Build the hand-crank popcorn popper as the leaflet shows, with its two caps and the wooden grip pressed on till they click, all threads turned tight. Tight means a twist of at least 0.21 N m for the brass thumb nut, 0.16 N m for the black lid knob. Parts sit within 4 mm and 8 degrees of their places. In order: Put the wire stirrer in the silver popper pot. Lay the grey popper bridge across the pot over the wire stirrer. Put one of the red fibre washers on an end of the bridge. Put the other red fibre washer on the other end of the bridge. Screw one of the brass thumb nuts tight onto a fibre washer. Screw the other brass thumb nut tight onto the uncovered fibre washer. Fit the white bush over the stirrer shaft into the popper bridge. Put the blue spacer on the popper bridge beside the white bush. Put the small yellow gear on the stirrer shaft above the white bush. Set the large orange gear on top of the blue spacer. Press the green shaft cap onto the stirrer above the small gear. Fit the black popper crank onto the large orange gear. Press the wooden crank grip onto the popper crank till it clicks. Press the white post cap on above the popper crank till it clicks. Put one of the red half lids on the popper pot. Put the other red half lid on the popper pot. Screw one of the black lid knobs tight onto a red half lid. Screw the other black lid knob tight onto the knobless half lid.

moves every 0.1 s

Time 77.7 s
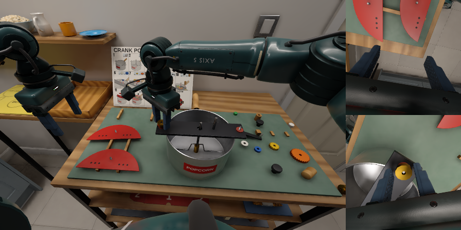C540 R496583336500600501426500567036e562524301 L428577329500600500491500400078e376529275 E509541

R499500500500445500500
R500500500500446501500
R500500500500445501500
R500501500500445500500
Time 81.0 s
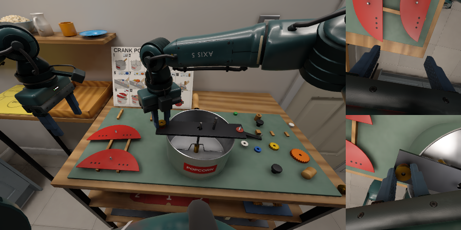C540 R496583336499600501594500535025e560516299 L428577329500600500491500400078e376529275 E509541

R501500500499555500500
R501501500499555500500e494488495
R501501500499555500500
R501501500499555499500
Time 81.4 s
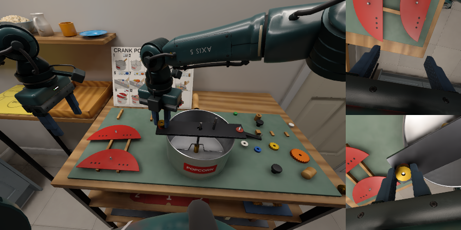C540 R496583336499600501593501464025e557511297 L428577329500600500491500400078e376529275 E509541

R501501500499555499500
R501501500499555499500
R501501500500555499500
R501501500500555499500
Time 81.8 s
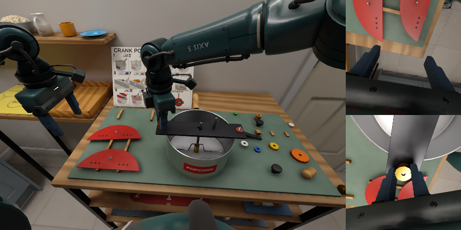C540 R496583336499600501526501403025e554506294 L428577329500600500491500400078e376529275 E509541

R501501500499542499500
R501501501499520499500
hold
hold
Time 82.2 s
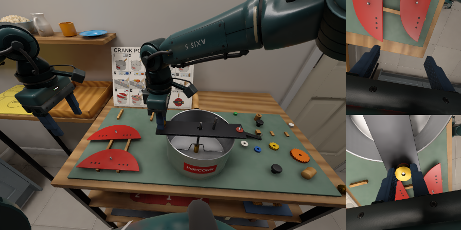C540 R496583336500600500487500401025e552504293 L428577329500600500491500400078e376529275 E509541

R501501501500500500511
hold
hold
hold
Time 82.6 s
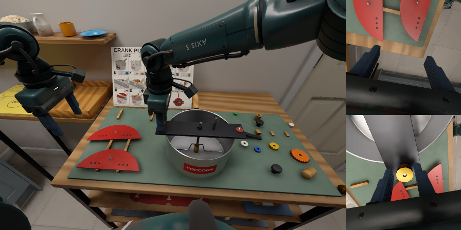C540 R496583336499600500486500401036e552504293 L428577329500600500491500400078e376529275 E509541

R499499499500495500500
R500500499500476500500
R500500500500456500500
R500500500500447500500
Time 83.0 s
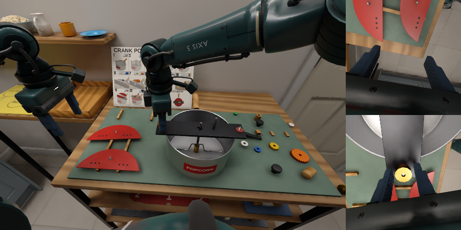C540 R496583335500600500522500402036e554506294 L428577329500600500491500400078e376529275 E509541

R500500500500446500500
R500500500500445500500
R500500500500445500500
R500500500500446501500e505508504
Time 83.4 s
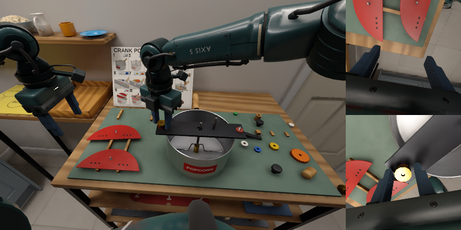C540 R496583336500600500587500451036e557512297 L428577329500600500491500400078e376529275 E509541

R500500500500446501500
R500500499500445500500
R500500500501445500500
R500500500500445501500
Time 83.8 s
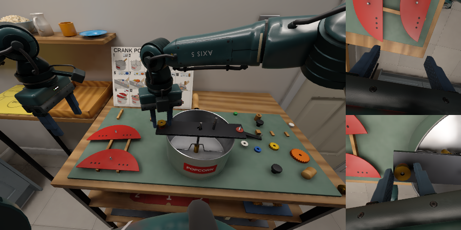C540 R496583336500600500595500531036e560516298 L428577329500600500491500400078e376529275 E509541

R500500500500445500500
R500500500501445500500
R499500500500446501500
R500500500500446500500
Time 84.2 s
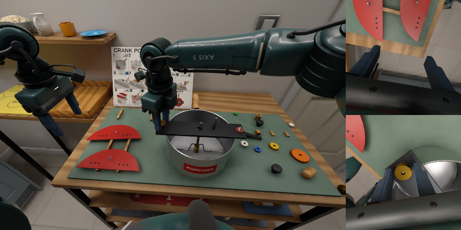C540 R496583336500600500541500591036e561520300 L428577329500600500491500400078e376529275 E509541

R500500500500445500500
R500500500500445500500e501505501
R500500500500445501500
R500500500500445501500
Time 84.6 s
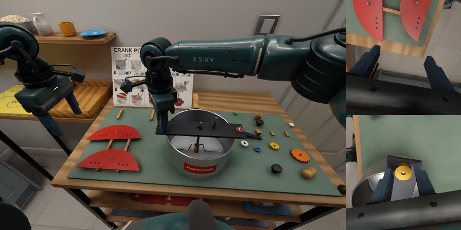C540 R496583336500600500459500591036e562523301 L428577329500600500491500400078e376529275 E509541

R500500500500446500500
R499500500501445500500
R499500500500445500500
R500500500500446500500
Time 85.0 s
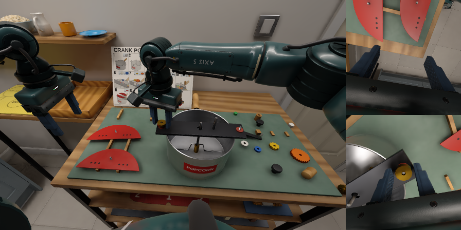C540 R496583336500600500405500531036e562527302 L428576329500600500491500400078e376529275 E509541

R500501500500445501500
R500500500500445501500e501504501
R500500500500449500500
R500500500501469500500
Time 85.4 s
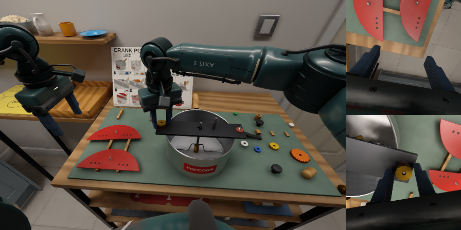C540 R496583336500600500412500453036e563529302 L428577329500600500491500400078e376529275 E509541

R500500500500489500500
hold
R500500500500500500464
hold
